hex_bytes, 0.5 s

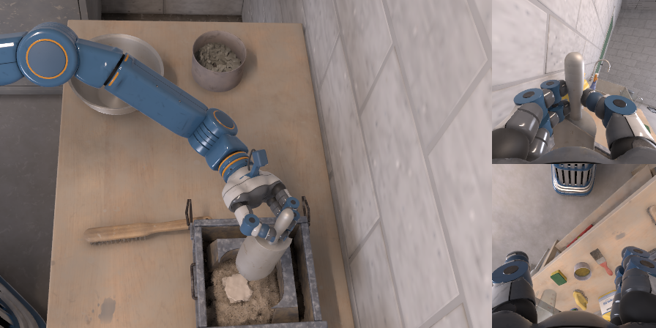R -331 937 233, 0 100 0, 64 0 77, 115, tips 0 -72 116, 15 70 117, -15 70 117. L 160 940 434, 50 -8 -86, -85 -25 -47, 11, tips 0 19 115, 15 -15 117, -15 -14 116. Camera 2134, 10 86 50, 99 -12 0

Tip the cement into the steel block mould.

8008008008008008000008008008008008008008008008008056DE62C839AE5668FFF800800800800800800800800800
